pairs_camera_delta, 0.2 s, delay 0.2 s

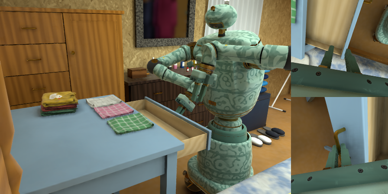R 167 112 1188, -57 82 -11, -65 -53 -55, 9. L 227 6 949, -24 94 24, 84 7 54, 29. Base. Camera 1204, -1 -95 -30

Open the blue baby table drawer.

R: position x=+0 y=-1 z=+2 rotation rx=+0.0 ry=+0.1 rz=+0.0 grip=-9 | L: position x=+0 y=+0 z=+1 rotation rx=-0.1 ry=+0.0 rz=+0.0 | base forward=-20 left=+1 turn_left=+0.0
